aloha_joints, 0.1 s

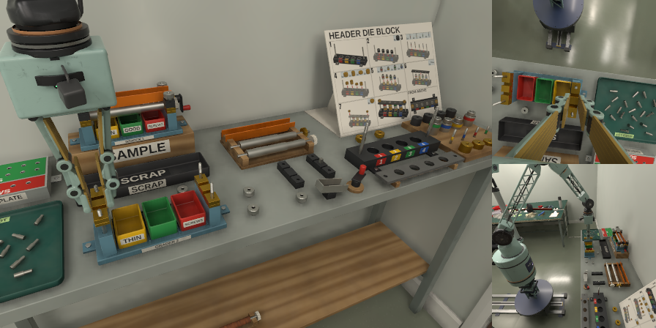R joints -20 38 106 0 36 20, 731 254 114, 0 0 -100, 0 100 0, 21. Torso joints 147. Base. Camera 235 219 472, 75 -36 -56, -42 -91 3
[-0.349, 0.666, 1.856, -0.005, 0.623, 0.357, 0.12, 0.147, 0.000, 0.000, 0.000]

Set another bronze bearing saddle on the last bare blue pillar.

[-0.349, 0.671, 1.857, -0.005, 0.618, 0.357, 0.07, 0.147, 0.000, 0.000, 0.000]
